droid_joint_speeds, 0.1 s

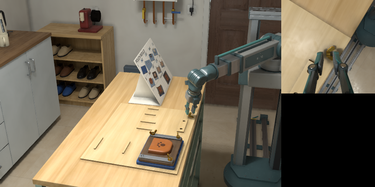R joints 42 85 56 54 -17 -91 -73, 406 -416 47, -27 -14 -95, -51 86 2, 21. Torso joints 676. Base. Camera 2163 -218 996, -87 -23 -43, -25 97 -2

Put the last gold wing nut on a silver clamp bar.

[0.00, -0.06, 0.003, 0.003, 0.00, 0.05, 0.02, 0.78, 0.000, 0.000, 0.000, 0.00]
